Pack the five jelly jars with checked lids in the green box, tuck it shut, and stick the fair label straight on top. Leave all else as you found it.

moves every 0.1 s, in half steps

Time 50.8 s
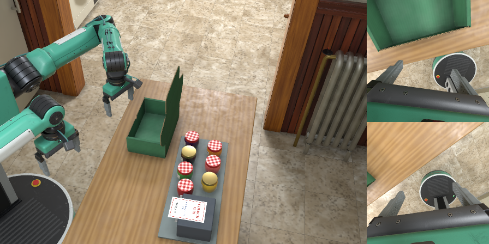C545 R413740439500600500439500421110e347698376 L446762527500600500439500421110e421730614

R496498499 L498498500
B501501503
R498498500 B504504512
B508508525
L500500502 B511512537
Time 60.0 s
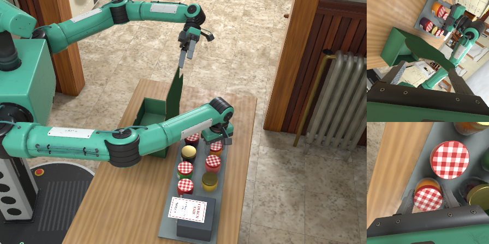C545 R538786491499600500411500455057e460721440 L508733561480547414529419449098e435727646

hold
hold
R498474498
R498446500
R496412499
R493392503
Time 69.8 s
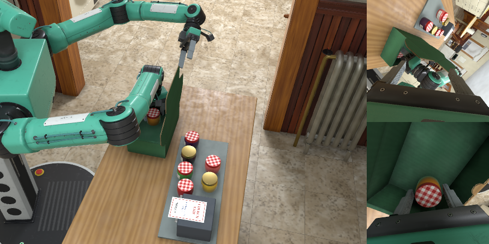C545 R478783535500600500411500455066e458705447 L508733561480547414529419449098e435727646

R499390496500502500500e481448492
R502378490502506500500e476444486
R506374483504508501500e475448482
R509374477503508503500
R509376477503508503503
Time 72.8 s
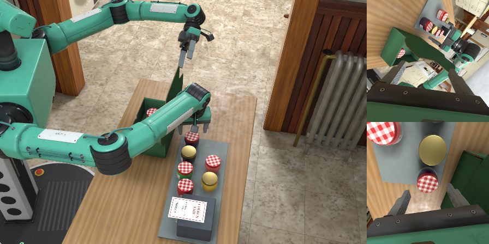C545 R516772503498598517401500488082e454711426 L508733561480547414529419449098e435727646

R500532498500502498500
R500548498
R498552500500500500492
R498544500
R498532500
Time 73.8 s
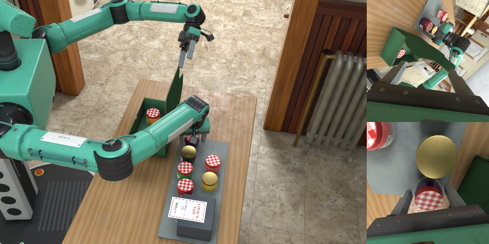C545 R516786503498599517401500488063e455718425 L508733561480547414529419449098e435727646

R498498500
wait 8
R498498502
hold
hold
hold
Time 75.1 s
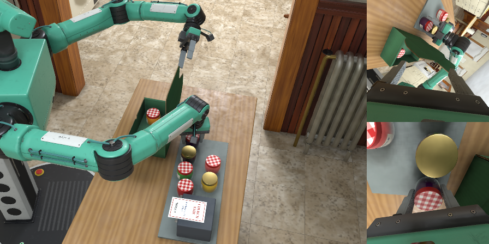C545 R516786503498599517401500488057e455718426 L508733561480547414529419449098e435727646

R498476500
R498448498
R497412495
R493394486e488454497
R485412449500498500500e476460468
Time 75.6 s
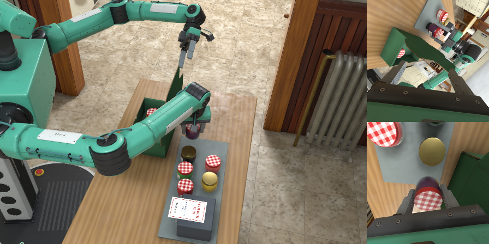C545 R516768501498599517401500488057e453711425 L508733561480547414529419449098e435727646

R477446411500496500500e466480435
R473478385500496500500e456498414
R470492378500496500500e450506411
R464498379500496500500e446512412
R454498387500494500500e443512417
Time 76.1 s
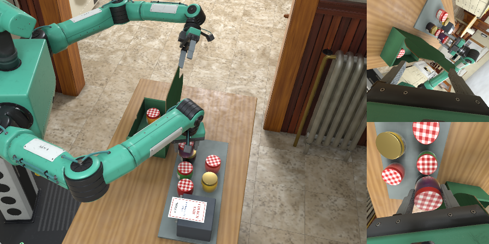C545 R508764471498598517401501484057e441709402 L508733561480547414529419449098e435727646

R429498406e435512418
R405498431500496502500e429510423
R388496469500494502500e434508436
R381496502e447506453
R380496530500496500500e460502468
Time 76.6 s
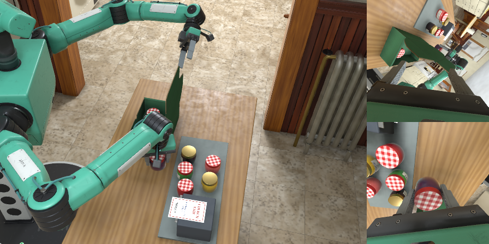C545 R481764461497598517402501480057e422711383 L508733561480547414529419449098e435727646

R386498550500496500500e479498485
R411498578500494502500e515486516
R440496603500494502500e549474546
R477498620e574470572
R503498624500496500500e583472588
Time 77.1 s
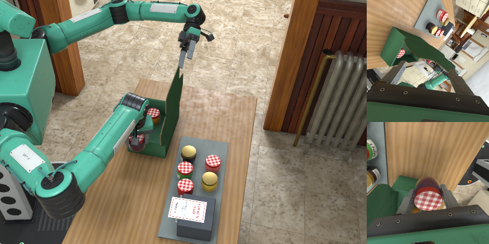C545 R466764484496599516403500476057e427706389 L508733561480547414529419449098e435727646

R519498625502494500500e584476601
R523496624e578480608
R524496620502496500500e570486608
R523498614500496498500e560492606
R521498591500496498500e544496586
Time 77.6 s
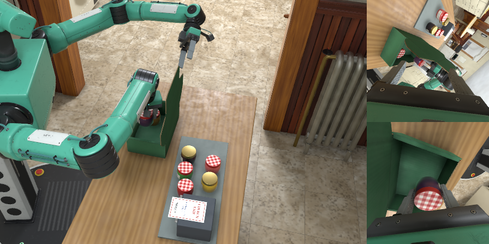C545 R472764515495599516404500472057e446701415 L508733561480547414529419449098e435727646

R512496564
R505496532
hold
hold
hold
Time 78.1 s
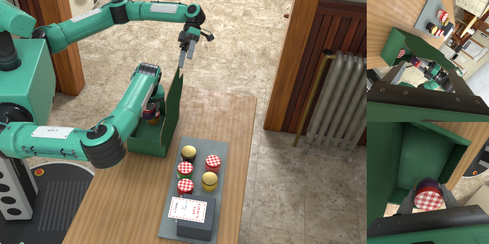C545 R474764521495599516404500471057e450701423 L508733561480547414529419449098e435727646

R500516500
R500540498
R500564498
R498576498502500500500
R496574499e513536505
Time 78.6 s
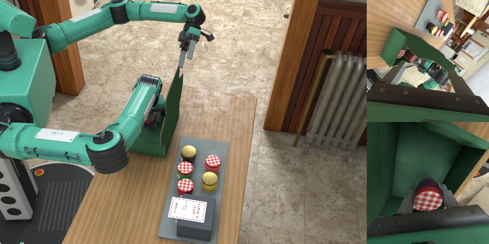C545 R474779521495598517404500471057e452707424 L508733561480547414529419449098e435727646

R498560500e511528507
R498542500e508522508
R498528498500500500510
R498512498500500500509
hold
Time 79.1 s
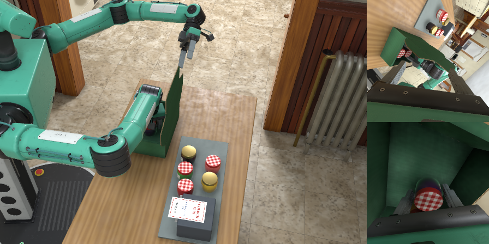C545 R474788521495598517404500471066e454712424 L508733561480547414529419449098e435727646

hold
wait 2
R498474498
R498446498
R496414491
R493400478498500500500
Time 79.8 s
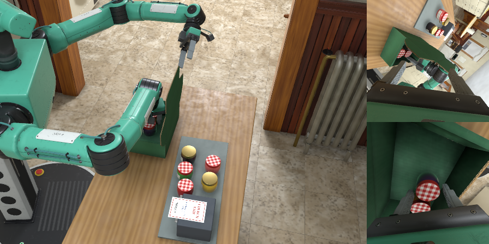C545 R474778520495598517404500471066e452708423 L508733561480547414529419449098e435727646

R484426437496500499500e465464447
R476464396496500499500e450484413
R471490373496500499500e439504396
R470498370496500499503e433514397
R469500372494500499500e428518400
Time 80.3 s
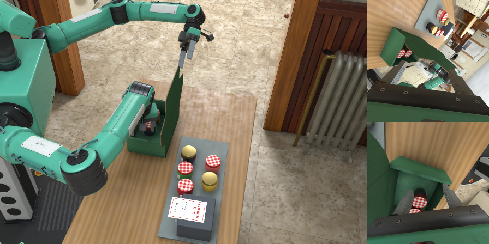C545 R468767495496599514404500471069e438704401 L508733561480547414529419449098e435727646

R471500373e421522404
R480500372494500499503
R494500374494500499505
R528500383494500499500
R564500400494500499503e471516475
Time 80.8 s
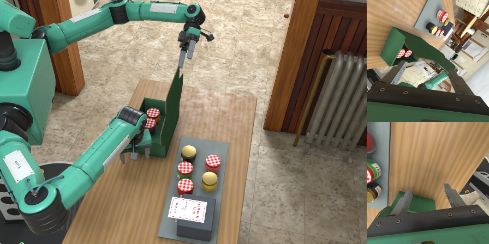C545 R465767465498599511404501471074e417711379 L508733561480547414529419449098e435727646

R596502427494500501500e511502507
R615500452494500499500e540496530
R624500469494500499500e559494546
R626500477494500499505e567494556
R626502496495500497500e578494571
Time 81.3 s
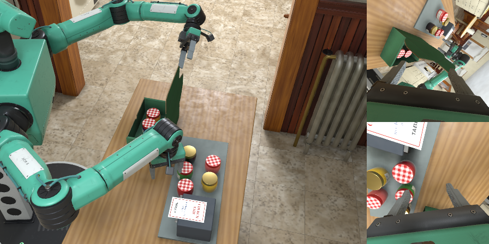C545 R496768449497600506404499471082e426711386 L508733561480547414529419449098e435727646

R625506518495500497500e583496584
R617510545495500497500
R608512567495500497500
R596514585495500497500
R583514588495500495503
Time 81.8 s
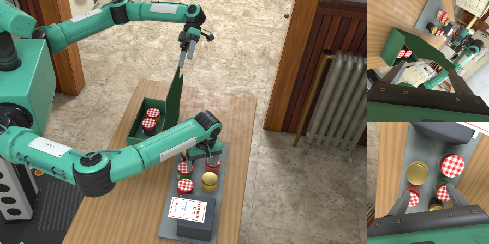C545 R525770461498600502404499472082e447711411 L508733561480547414529419449098e435727646

R561510575
R541506554497498497500
R522504528
R506502510500500498500
hold
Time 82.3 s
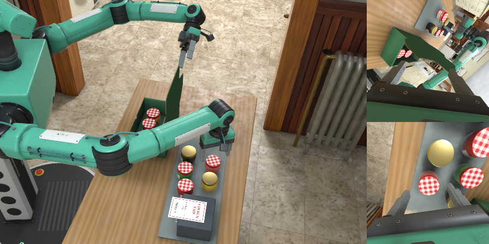C545 R535772473499600500404499471085e454713426 L508733561480547414529419449098e435727646

hold
R498514500
R498532498500500500497
R498548498500500500497
R497552497500500500492
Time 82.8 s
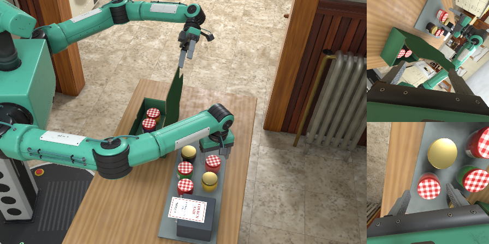C545 R535777473500600500404500471082e455716425 L508733561480547414529419449098e435727646

R496546499
R498532500e504510509
R498516500e504504509
Re503504507
hold
